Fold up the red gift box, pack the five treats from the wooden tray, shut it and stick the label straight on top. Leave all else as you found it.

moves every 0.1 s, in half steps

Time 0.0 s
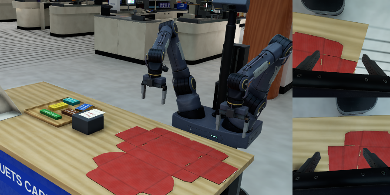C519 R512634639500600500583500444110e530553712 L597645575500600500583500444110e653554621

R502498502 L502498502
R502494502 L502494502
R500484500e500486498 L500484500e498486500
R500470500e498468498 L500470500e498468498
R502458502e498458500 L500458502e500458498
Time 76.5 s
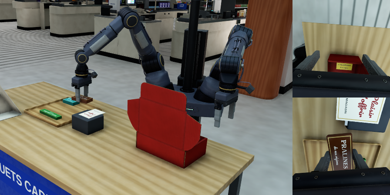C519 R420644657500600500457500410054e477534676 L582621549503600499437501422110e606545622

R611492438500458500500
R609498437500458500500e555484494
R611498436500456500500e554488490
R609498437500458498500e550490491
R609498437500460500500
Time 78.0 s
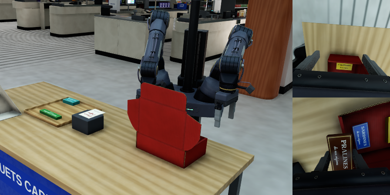C519 R507643600500600501569501428054e516537661 L582621549502600499437501422110e606545622

R596498426498472500500e549544459
R596498426498486500500
R599498422
R594500425
R594510427
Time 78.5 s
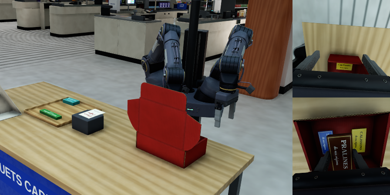C519 R534643578500600501578501438054e530552649 L582621549502600499437501422110e606545622

R583518436
R548512463
R512504488
hold
hold
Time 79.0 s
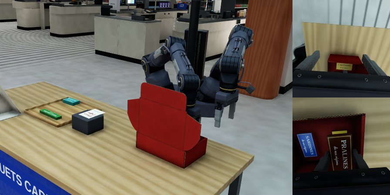C519 R546646569500600500578500438054e534564643 L582621549502600499437501422110e606545622

R497496504
hold
R498514502
R498546502
R497570504
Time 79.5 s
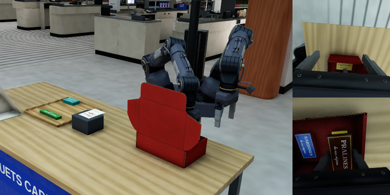C519 R546650569500600500578500438054e534566642 L582621549502600499437501422110e606545622

R497576504
R499564504
R500544502
R500522502500500500510
R500508502500500500509
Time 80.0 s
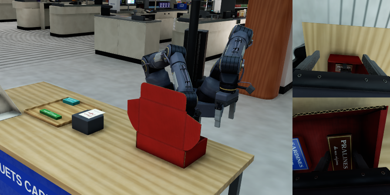C519 R546665569500600500578500438054e535573639 L582621549502600499437501422110e606545622

R497500504
hold
hold
R500498502
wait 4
R497498504
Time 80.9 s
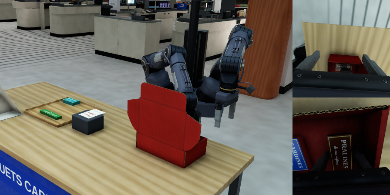C519 R546666569500600500578500438063e535573639 L582621549502600499437501422110e606545622

R497498506
hold
hold
hold
R498442502
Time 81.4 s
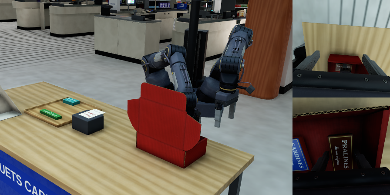C519 R545665569500600501578501438063e535573639 L582621549502600499437501422110e606545622

R493390507
R469388530
R441422558e477408547
R418456577e468410552
R406486587e458422550
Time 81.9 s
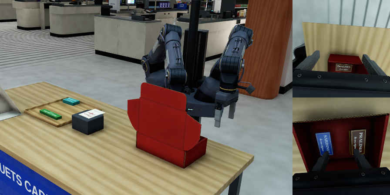C519 R532643582500600500578500438063e529550651 L582621549502600499437501422110e606545622

R403500591e451436545
R401502592500500500540e447442545
R401502592500500500540e447452545
R401502592502500500540
R401502594502500500540
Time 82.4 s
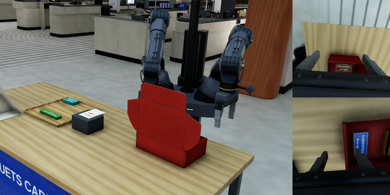C519 R508644604501600500578499438070e515535664 L582621549502600499437501422110e606545622

R401500592500498500536
R403500591
R403502593
R403502591502498502500
R404500589
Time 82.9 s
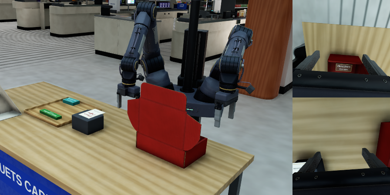C519 R478645631500600500579500439106e498527678 L582621549502600499437501422110e606545622

R403500591500498500500
R403502591500498500500
R403502591
R401502592502498502500
R405502591
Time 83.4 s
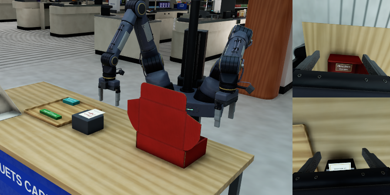C519 R452646656500600500581500441106e484525692 L582621549502600499437501422110e606545622

R406502589500498500500
R406504589
R406506589
R406508589502498502500
R403512591e456522495
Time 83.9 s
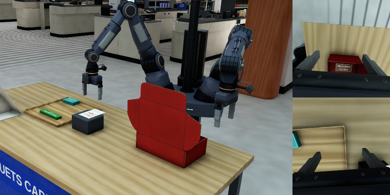C519 R428647679501600500581499442106e473528700 L582621549502600499437501422110e606545622

R406514589500498500500e451528493
R406514589500498500500
R403514593
R406512589500498502500
R405512591
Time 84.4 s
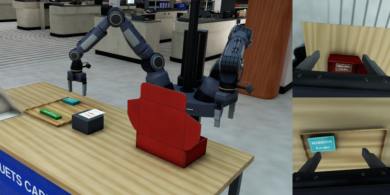C519 R399652706501600499582499443106e457538701 L582621549502600499437501422110e606545622

R412512586
R448508551
R483502518
hold
R504496501
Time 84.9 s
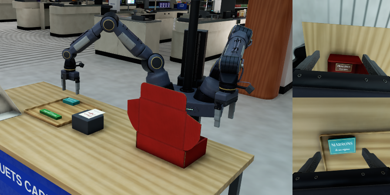C519 R389653715500600499582499443106e449545704 L582621549503600499437501422110e606545622

hold
hold
R504498499
hold
hold
hold
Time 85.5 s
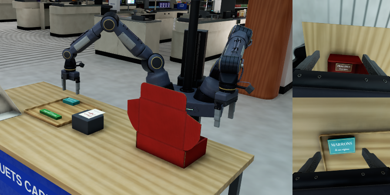C519 R390653714500600500582500443106e449545703 L582621549503600499437501422110e606545622

R502528498
R503556496
R502564498
R502556500
R502540502
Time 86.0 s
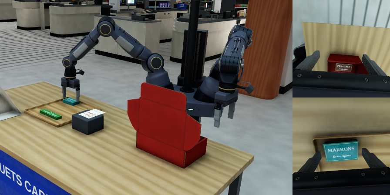C519 R390666714501600500582499443106e443552702 L582621549503600499437501422110e606545622

R502526500
R502512500
hold
hold
R502496500500500500471
hold
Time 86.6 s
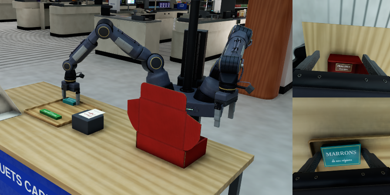C519 R390670714500600500582499443106e442554702 L582621549503600499437501422110e606545622

hold
R502498502
hold
hold
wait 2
R521456483
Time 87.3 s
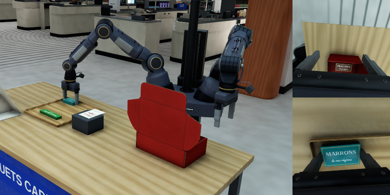C519 R389670714501600500582499443089e442554702 L582621549503600499437501422110e606545622

R544416462
R567412441500494500500
R579438431500486500500
R584448424500474500500
R587452422500464498500e569448500
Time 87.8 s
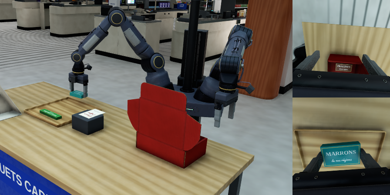C519 R406652698500600500588500452089e460535701 L582621549503600499437501422110e606545622

R589456420500460498500
R589462420500460500500
R591472419500458500500
R591482417500458498500
R589492418500460498500
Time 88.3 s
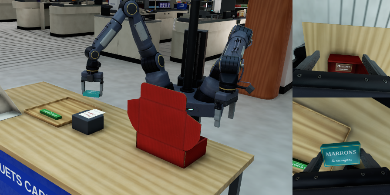C519 R431643675500600500599500489089e474526704 L582621549503600499437501422110e606545622

R594496415498458500500
R593498417498458500500
R591498419500460500500
R591498419500460500500
R593498417500458498500
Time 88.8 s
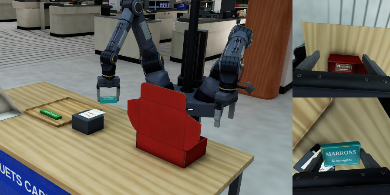C519 R456643652500600500596500528089e479525698 L582621549503600499437501422110e606545622

R593498417498458498500
R591498417498460500500
R591498417498460500500e532510438
R591498417500458500500e534514436
R591498419500458500500e530518438
